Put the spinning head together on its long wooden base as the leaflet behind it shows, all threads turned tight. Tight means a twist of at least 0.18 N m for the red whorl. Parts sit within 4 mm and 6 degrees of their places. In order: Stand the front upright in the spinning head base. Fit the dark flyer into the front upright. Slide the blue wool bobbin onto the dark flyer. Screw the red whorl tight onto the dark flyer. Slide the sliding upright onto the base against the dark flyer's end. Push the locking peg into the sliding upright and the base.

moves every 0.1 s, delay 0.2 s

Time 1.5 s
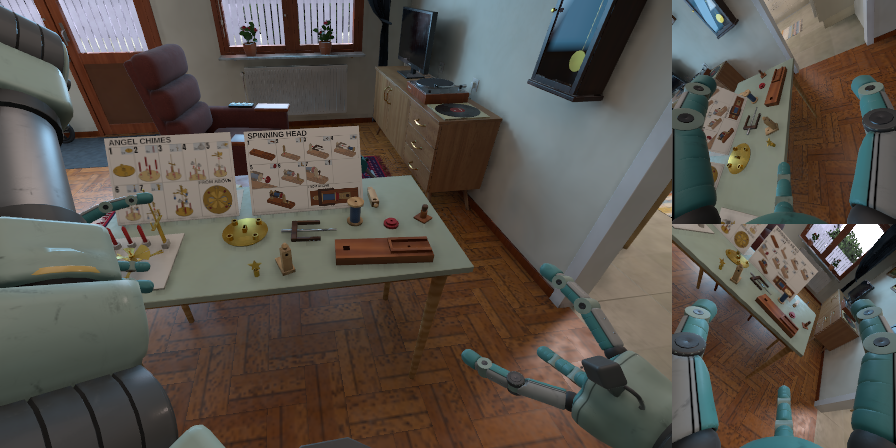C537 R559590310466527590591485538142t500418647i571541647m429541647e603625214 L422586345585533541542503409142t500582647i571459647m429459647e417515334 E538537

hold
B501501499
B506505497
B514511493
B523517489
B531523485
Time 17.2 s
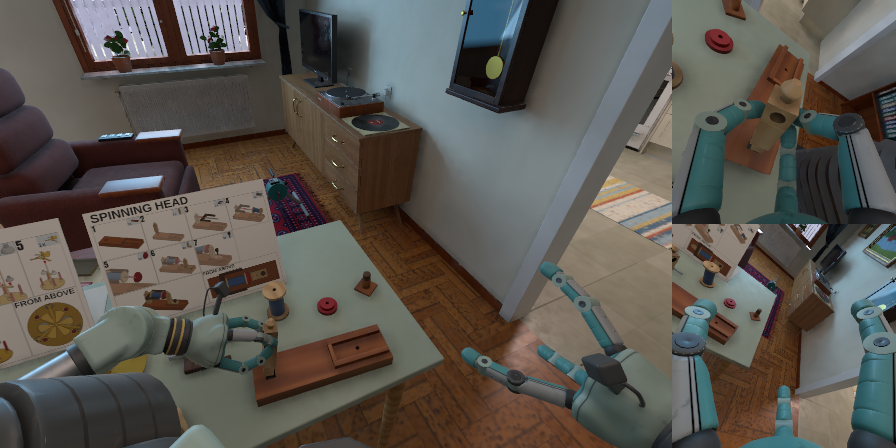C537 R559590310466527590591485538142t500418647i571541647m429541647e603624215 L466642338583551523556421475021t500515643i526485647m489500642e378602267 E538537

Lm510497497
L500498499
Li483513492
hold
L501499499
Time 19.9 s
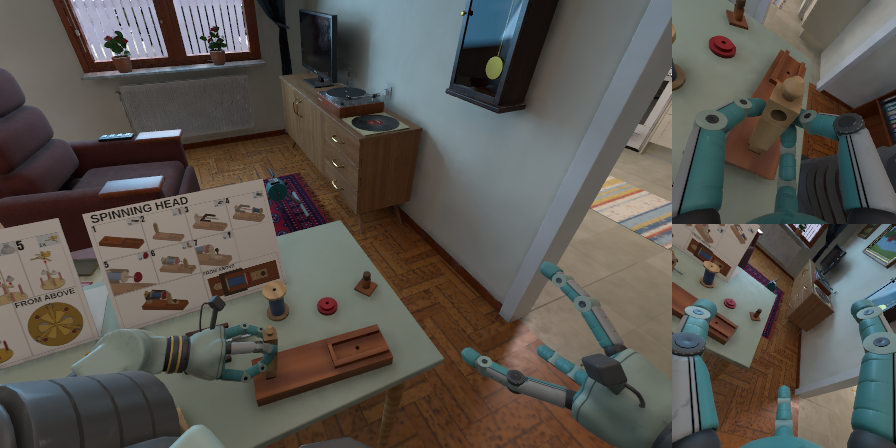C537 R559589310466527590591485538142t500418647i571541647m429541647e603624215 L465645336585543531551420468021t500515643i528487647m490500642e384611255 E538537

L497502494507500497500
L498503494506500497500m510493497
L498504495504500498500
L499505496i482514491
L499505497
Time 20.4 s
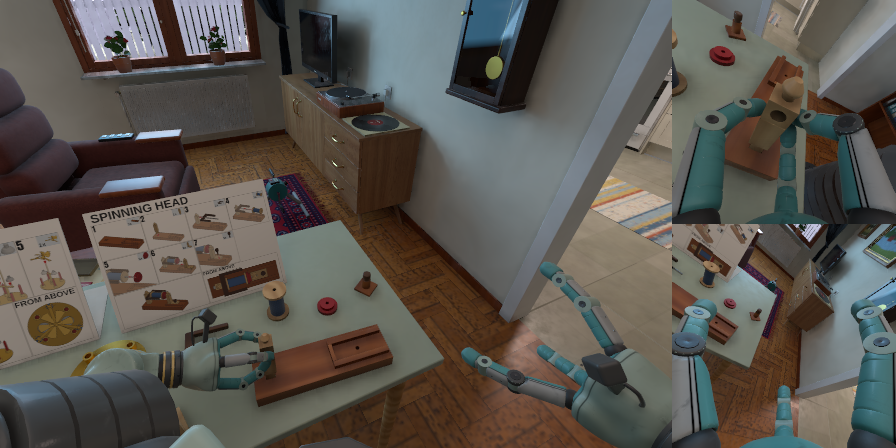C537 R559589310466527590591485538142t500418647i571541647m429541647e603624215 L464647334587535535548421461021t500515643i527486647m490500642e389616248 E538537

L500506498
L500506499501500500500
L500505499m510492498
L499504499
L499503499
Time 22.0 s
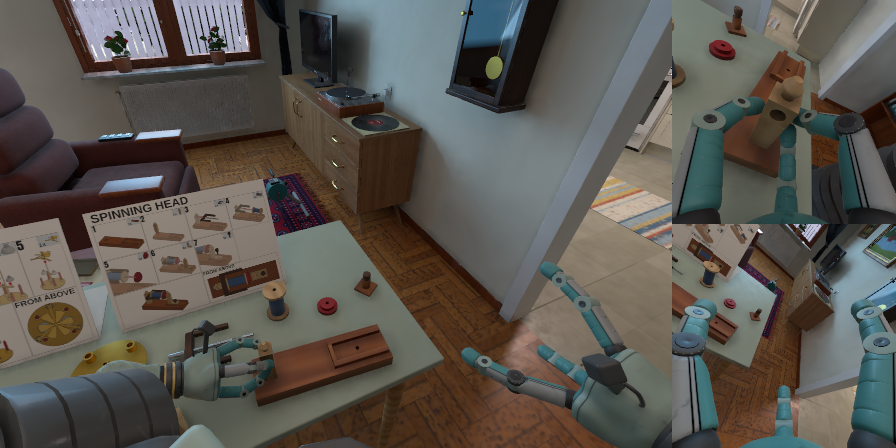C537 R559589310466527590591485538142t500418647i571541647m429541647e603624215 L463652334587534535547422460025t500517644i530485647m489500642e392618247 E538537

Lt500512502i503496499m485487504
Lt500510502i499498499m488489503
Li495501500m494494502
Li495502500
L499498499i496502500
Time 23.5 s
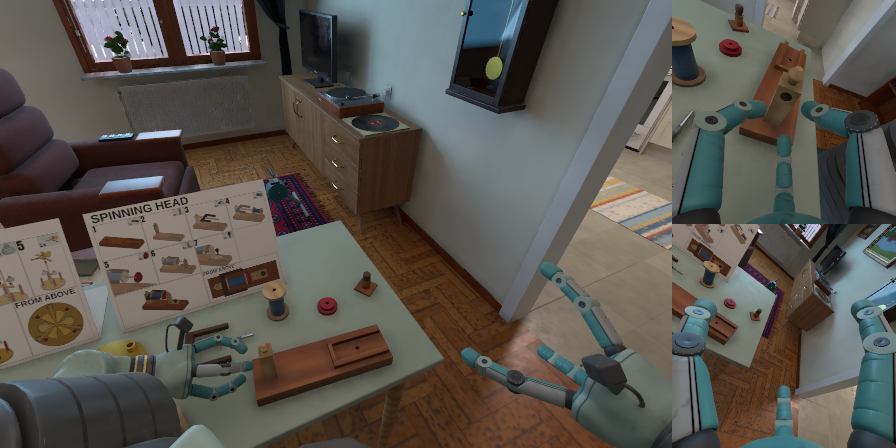C537 R559590310466527590591485538142t500418647i571541647m429541647e603624215 L450648333584546529554434447042t500529646i525485647m475486646e382607251 E538537

L464499538507517534500t500496499i494503498m505503498e486479558
L463501542503516534500t500501501i501499501m498499501e490479563
L464502543501516534500t500496499i495503499m505503499e494474567
L466503542499517533500t500501501i501499501m498499501e498469570
L469504538498518533500t500496499i495503499m505503499
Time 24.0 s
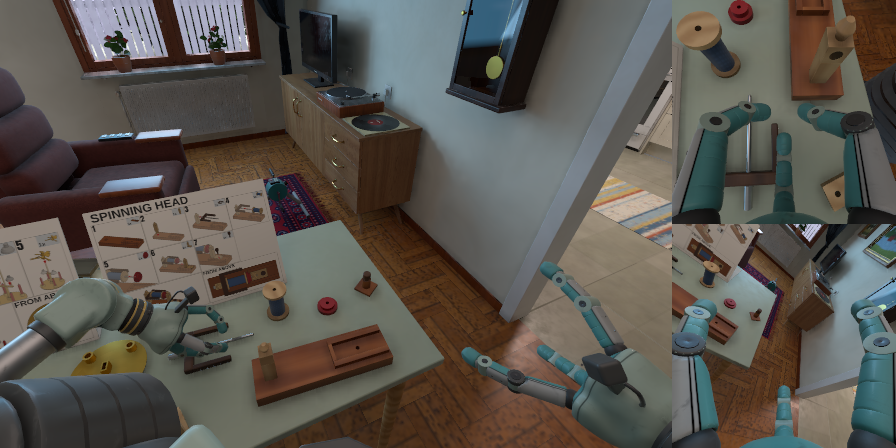C537 R559589310466527590591485538142t500418647i571541647m429541647e603624215 L434649348558580515559471425034t500526646i521487646m478488645e377597276 E538537

L474506533497519532500t500502501i503499501m498498501
L479507528498520531500m498499501
L483512521498519527500
L487516515499516522500
L491521508500510514500
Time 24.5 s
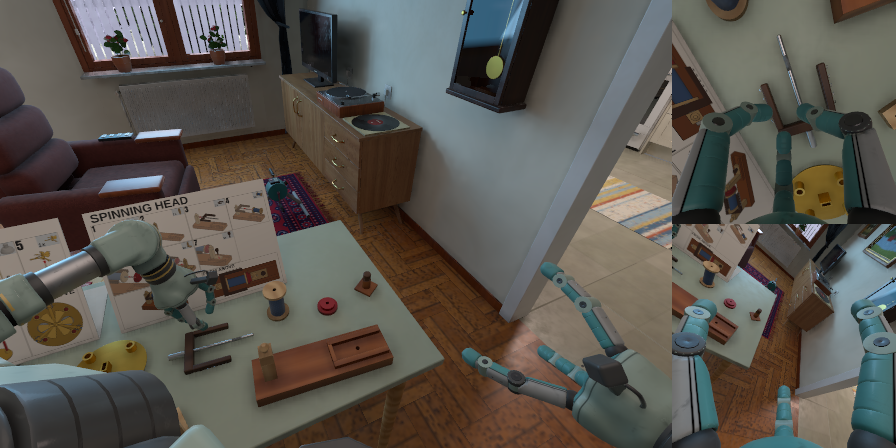C537 R559589310466527590591485538142t500418647i571541647m429541647e603624214 L421653364516599501543494410034t500525647i521488646m479488646e379581304 E538537

L496521503
L498515500
hold
hold
hold
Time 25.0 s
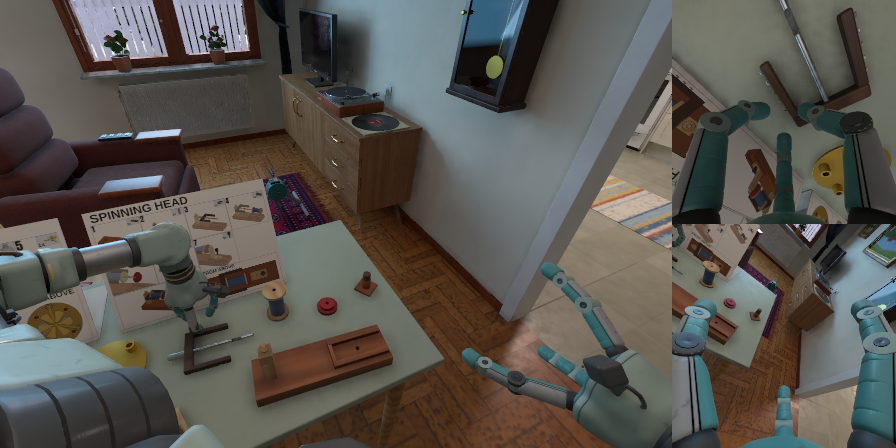C537 R559589310467527590591485538142t500418647i571541647m429541647e603624214 L417662367499600500532500405035t500526647i522487646m478487646e383577311 E538537

hold
hold
L501498497
hold
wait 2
L500499498500500501500
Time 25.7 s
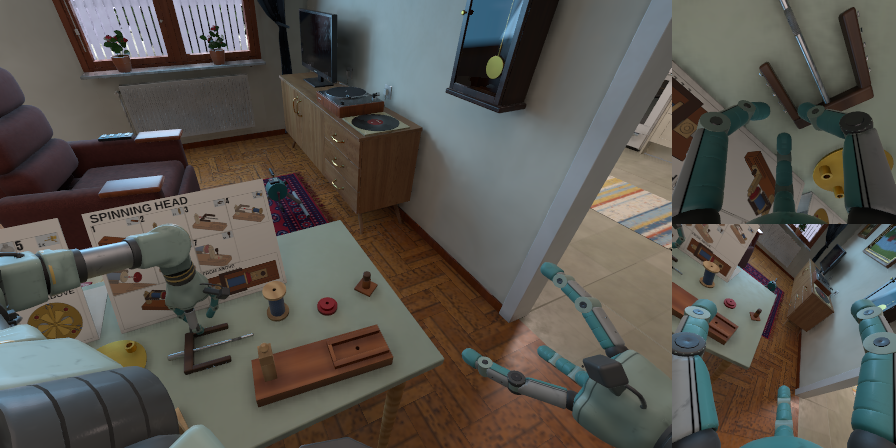C537 R559589310466527590591485538142t500418647i571541647m429541647e603624214 L417662367500600500532500405035t500526647i522487646m478487646e382577311 E538537

L500503498
L500507498
L500512498
L501515498500500500500t500495500i497502500m503502500
L501515498i496502500m504502500
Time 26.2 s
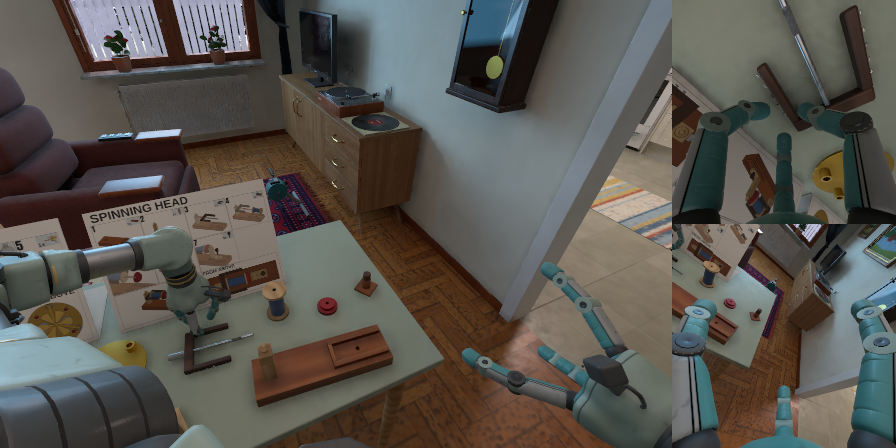C537 R559589310466527590591485538142t500418647i571541647m429541647e603624214 L417665367499600500532500405035t500526647i522487646m478487646e383578312 E538537

L500512498t500495500i496502500m504502500
L500507498500500500500t500495500i496502500m504502500
Lt500495500i496502500m504502500
Lt500495500i496502500m504502500
Lt500495500i496502500m504502500
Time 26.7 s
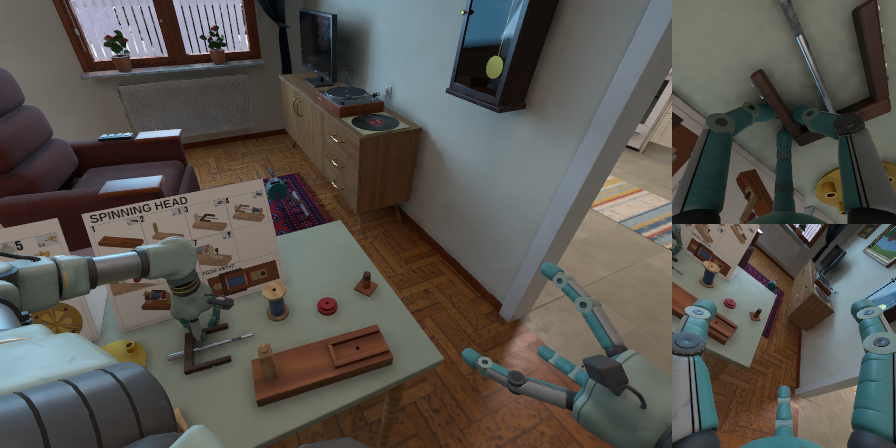C537 R559589310466527590591485538142t500418647i571541647m429541647e603624214 L417670367498600499532500405023t500518647i517490646m483490647e384579313 E538537

Lt500499500i496503500m504503500
Li496503500m500501500
Li495503499
Lt500500499i495503499
Li495503499
Li495504500m499500500
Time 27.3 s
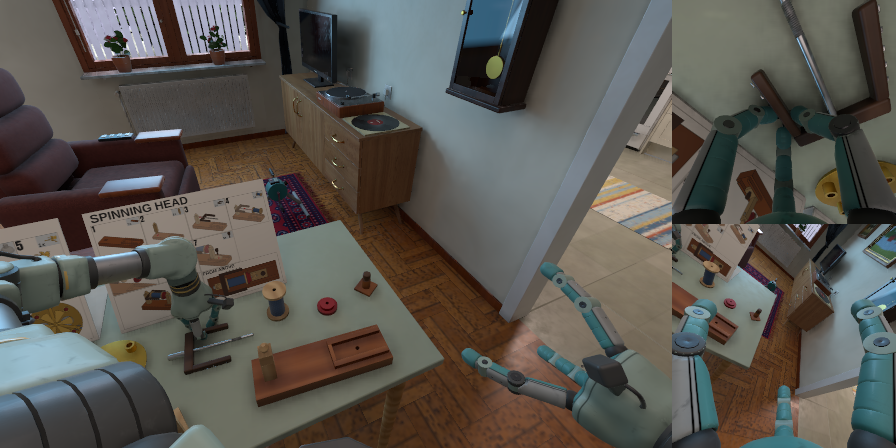C537 R559589310466527590591485538142t500418647i571541647m429541647e603624215 L417670367499600499532500405017t500517647i513492647m485491647e384579314 E538537

L500496498
L500491498i495504500
L499484498i494505499
L500476499t500496498i495505496m505502498
L500472499t500489495i488509491m513507493
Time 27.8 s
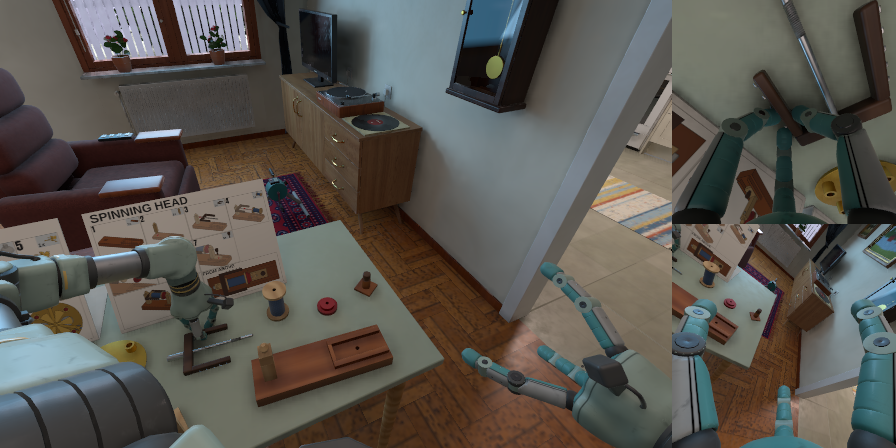C537 R559589310466527590591485538142t500418647i571541647m429541647e603624214 L417669367498600499532500405016t500519647i509493648m484491647e384578313 E538537

L500471499t500483492i482512486m519511489
L500475498t500482491i482513486m517510489
L500480498i484513487
L500487498m513509491
hold
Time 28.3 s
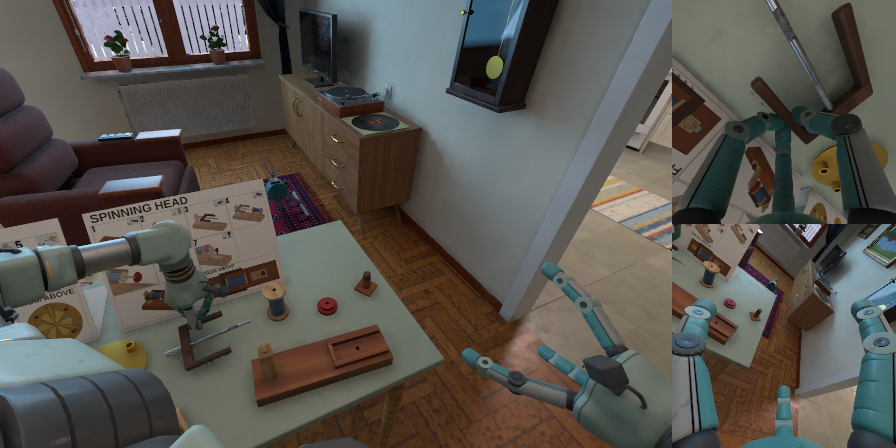C537 R559589310466527590591485538142t500418647i571541647m429541647e603624214 L417658367498600500532500405007t500518647i503494645m492494643e382576311 E538537

hold
hold
hold
Le502508500
Le502517496
Le504528493
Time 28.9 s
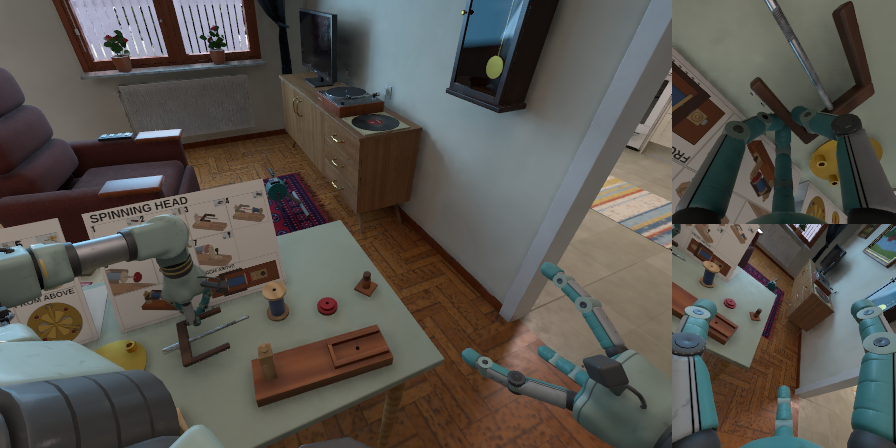C537 R559589310466527590591485538142t500418647i571541647m429541647e603624214 L417656367498600500532500405007t500517646i503494645m492494643e381576310 E538537

L501498499e506532492
Le508534492
Le510534493
Le512535493
Le513532494
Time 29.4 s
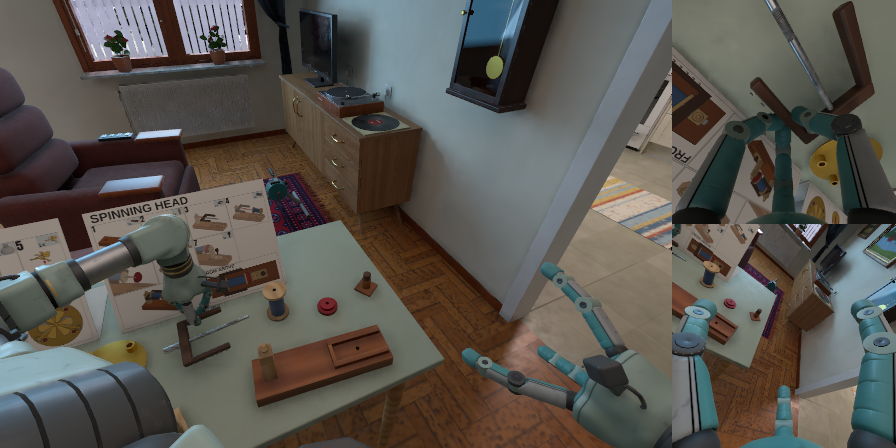C537 R559589310466527590591485538142t500418647i571541647m429541647e603624214 L417656367498600500532500405007t500517646i503494645m492494643e384590306 E538537

hold
hold
hold
hold
L513491500500502499500
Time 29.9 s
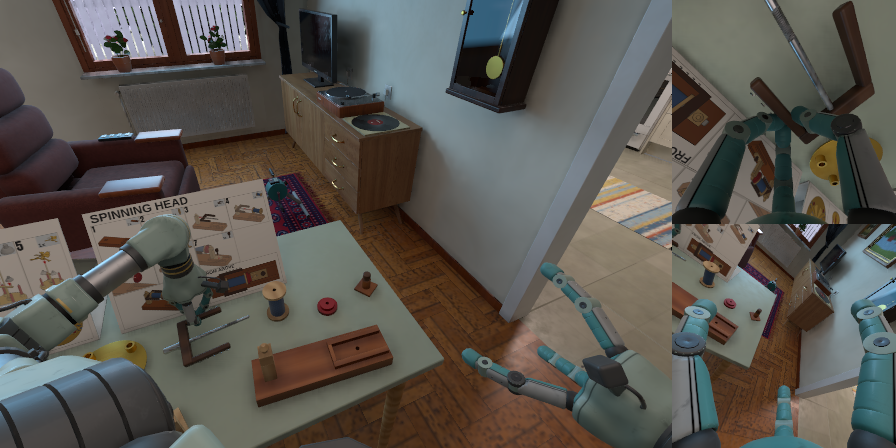C537 R559590310466527590591485538142t500418647i571541647m429541647e603624214 L417656367498600500532500405007t500517646i503494645m492494643e387598304 E538537

L526482502501504497500
L542472505502506495500e505487520
L551467505502506494500i485514487e507484525
L556463506503507493500
L558463506502508492500
L559465505501509492500e516478534
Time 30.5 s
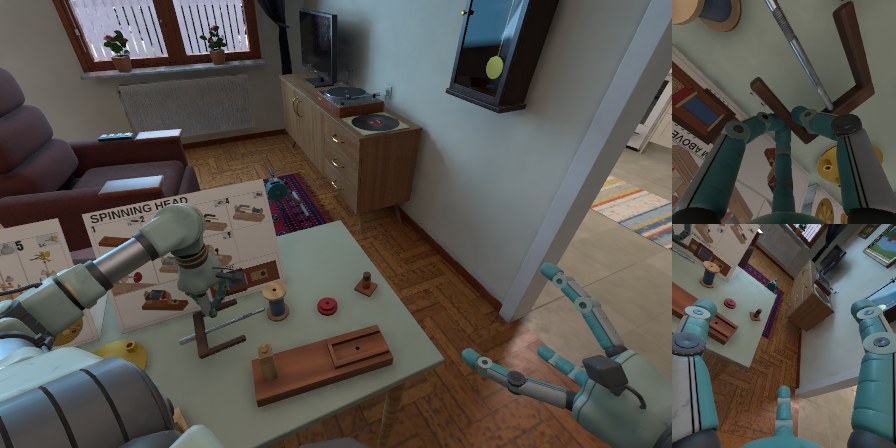C537 R559590310467527590591485538142t500418647i571541647m429541647e603624214 L433647369504600502525501403007t500517646i503494645m492494643e389592313 E538537

L559467503499509493500e522484535
L557472501498510494500e529495534
L556476500496511494500e535506532
L556479498493513494500e542512532
L557480497490515495500e550511535
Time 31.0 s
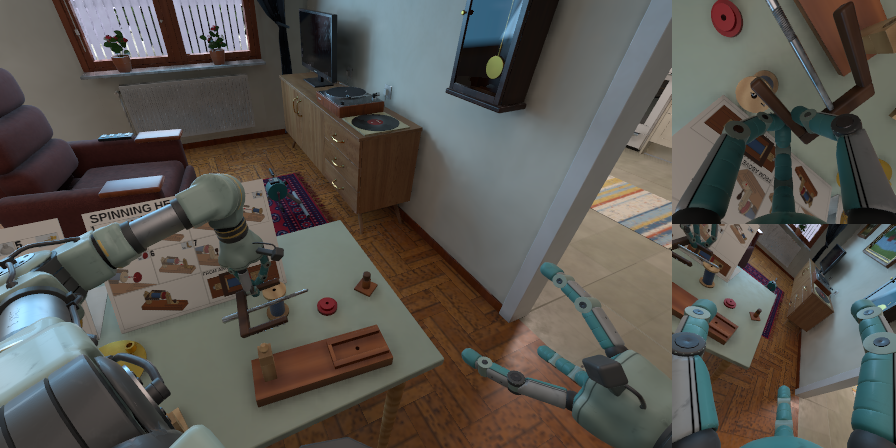C537 R559589310467527590591485538142t500418647i571541647m429541647e603624214 L459633371514599500511499401007t500517646i503494645m492494643e399586327 E538537

L556480495486519496500e556505537
L554481494483522498500
L547485491481522502500
L537491488483517507500e552479530
L523503484488506514500e538477522
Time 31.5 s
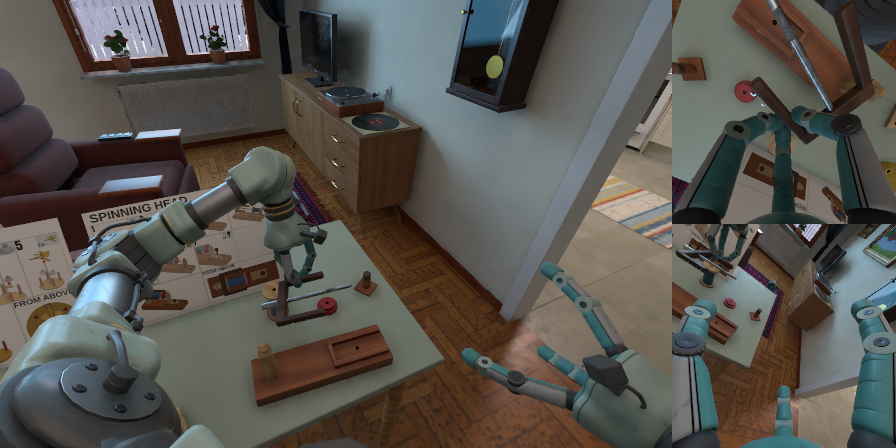C537 R559589310467527590591485538142t500418647i571541647m429541647e603624215 L483626368516596476484478404007t500517646i503494645m492494643e422587343 E538537

L510516482496493521500e524481514
L499531480502482525500e514495506
L492542480506475527500e509506501
L489545483507475524500e509514499
L489543486506480521500
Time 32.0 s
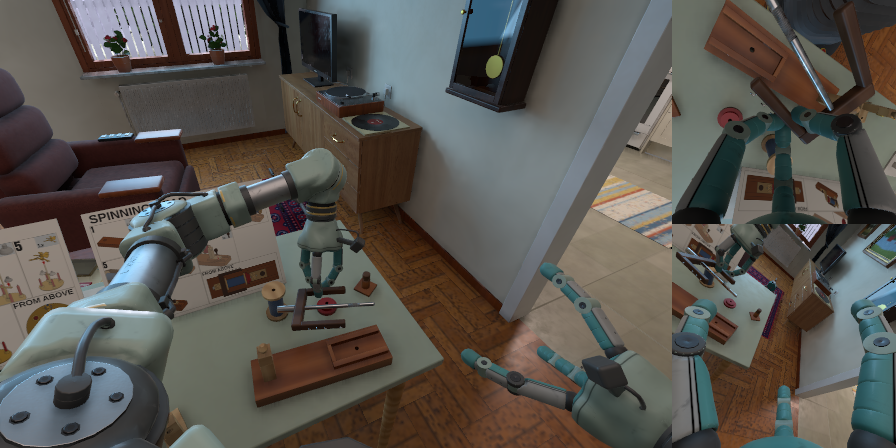C537 R558589309466527590591485538142t500418647i571541647m429541647e602624214 L489632361492593464496464407007t500517646i503494645m492494643e432582348 E538537

L490535490503487515500
L492527493501494511500
L494516496500498506500
L497507497i485515487
hold
